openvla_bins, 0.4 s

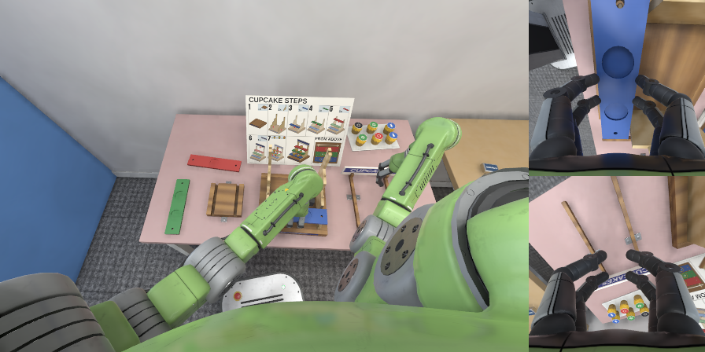R 426 19 784, 0 48 88, -92 -34 19, 26, tips 18 -21 146, 18 21 147, -18 21 147, -18 -21 147. L 107 138 832, -1 48 87, 7 -87 48, 49, tips 19 33 146, 18 -32 146, -18 -32 146, -18 33 146. Base. Camera 898, 0 -48 -88

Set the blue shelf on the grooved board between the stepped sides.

128 128 128 128 128 128 53 128 128 128 128 128 128 128 128 128 128 128 128 128 133 137 128 128 128 69 128 128 128 128 128 128 128 128 128 128 128 128 128 128 128
